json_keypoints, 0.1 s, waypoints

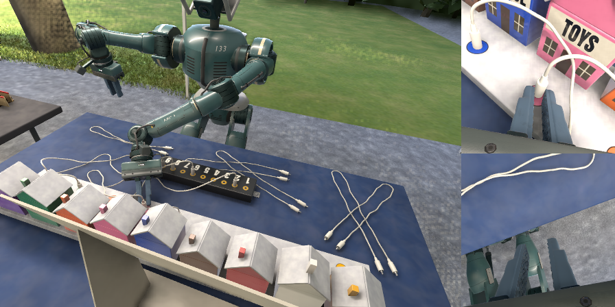R 331 -295 175, -18 2 -98, -16 -99 1, 24. L 681 28 39, 72 43 -55, 51 -86 1, 11. Base. Camera 1063 365 597, -77 -19 -62, -29 96 7
{"right": {"points": [353.2, -297.5, 293.0, 334.6, -272.9, 174.9, 327.6, -316.1, 175.2]}, "left": {"points": [594.9, -23.2, 105.1, 689.0, 14.8, 39.2, 673.1, 41.3, 39.0]}, "base": [0.0, 0.0, 0.000]}

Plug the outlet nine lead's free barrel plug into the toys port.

{"right": {"points": [354.1, -297.1, 293.1, 335.4, -272.6, 175.1, 328.4, -315.8, 175.3]}, "left": {"points": [596.6, -21.9, 108.0, 691.2, 14.2, 41.0, 672.6, 45.0, 41.0]}, "base": [0.2, -0.7, 0.000]}
